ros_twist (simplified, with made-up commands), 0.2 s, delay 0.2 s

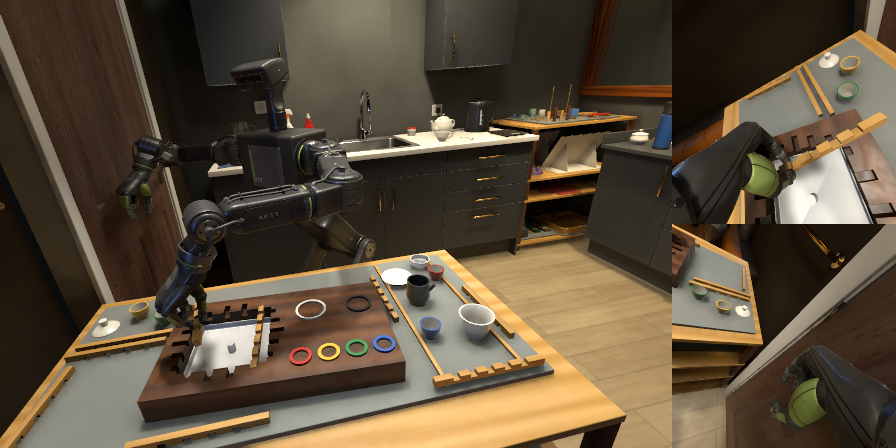R 430 -251 195, 0 0 -100, 98 18 0, 16, tips 15 25 124, 15 69 126, 6 43 74, -10 40 66, -21 39 60. L 583 302 119, -21 5 -98, -85 48 21, 1, tips 15 -36 124, 16 -58 125, 7 -45 63, -10 -43 56, -22 -42 51. Base. Camera 815 878 536, -71 -59 -39, -61 79 -7

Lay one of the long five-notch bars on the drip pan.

right_twist: {linear: {x: 0.000, y: 0.000, z: 0.000}, angular: {x: 0.00, y: 0.00, z: 0.00}}
right_gripper: {position: 0.016}
right_thumb: {thumb_x: 0.000, thumb_y: 0.000, thumb_z: 0.000}
right_index: {index_x: 0.000, index_y: 0.000, index_z: 0.000}
right_middle: {middle_x: 0.000, middle_y: 0.000, middle_z: 0.000}
right_ring: {ring_x: 0.000, ring_y: 0.000, ring_z: 0.000}
right_little: {little_x: 0.000, little_y: 0.000, little_z: 0.000}
left_twist: {linear: {x: 0.013, y: 0.069, z: -0.053}, angular: {x: 0.01, y: 0.04, z: -0.36}}
left_gripper: {position: 0.000}
left_thumb: {thumb_x: 0.000, thumb_y: 0.000, thumb_z: 0.000}
left_index: {index_x: 0.000, index_y: 0.000, index_z: 0.000}
left_middle: {middle_x: 0.000, middle_y: 0.000, middle_z: 0.000}
left_ring: {ring_x: 0.000, ring_y: 0.000, ring_z: 0.000}
left_little: {little_x: 0.000, little_y: 0.000, little_z: 0.000}
cmd_vel: {linear: {x: 0.000, y: 0.000}, angular: {z: 0.00}}
